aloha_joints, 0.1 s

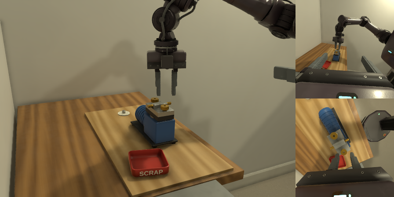R joints 120 30 -124 80 -76 31 71, 567 -212 186, -1 4 -100, -91 42 3, 34. L joints 56 61 -37 90 -65 58 -130, 513 174 334, -3 -99 -10, -100 2 7, 110. Torso joints 731. Base. Camera 963 470 434, -42 -85 -33, -90 44 1
[0.980, 1.060, -0.646, 1.569, -1.127, 1.020, -2.269, 1.00, 2.101, 0.527, -2.164, 1.391, -1.324, 0.535, 1.234, 0.31, 0.731, 0.000, 0.000, 0.000]

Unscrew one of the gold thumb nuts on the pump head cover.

[0.979, 1.060, -0.645, 1.570, -1.126, 1.019, -2.268, 1.00, 2.099, 0.470, -2.185, 1.366, -1.321, 0.525, 1.324, 0.31, 0.731, 0.000, 0.000, 0.000]
